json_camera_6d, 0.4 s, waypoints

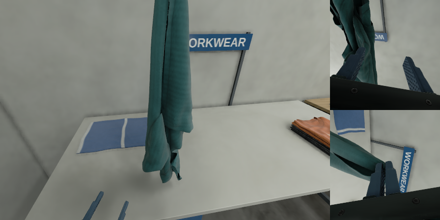R -6 -319 241, -13 16 98, -36 -93 10, 4. L -152 265 416, 22 -58 78, -93 -37 -1, 67. Base. Head -8 30. Camera 1453, 0 -87 -50
{"right": {"position": [-0.006, -0.319, 0.241], "rotation": [-0.925, 0.337, -0.174, -0.357, -0.929, 0.101], "gripper": 0.004}, "left": {"position": [-0.152, 0.265, 0.416], "rotation": [-0.293, 0.724, 0.625, -0.930, -0.369, -0.008], "gripper": 0.067}, "base": [0.000, 0.000, 0.000], "head": [-0.138, 0.524]}

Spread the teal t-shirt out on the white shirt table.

{"right": {"position": [-0.007, -0.332, 0.233], "rotation": [-0.926, 0.342, -0.159, -0.353, -0.935, 0.047], "gripper": 0.004}, "left": {"position": [-0.157, 0.245, 0.421], "rotation": [-0.427, 0.620, 0.658, -0.894, -0.399, -0.204], "gripper": 0.064}, "base": [0.000, 0.000, 0.000], "head": [-0.138, 0.524]}
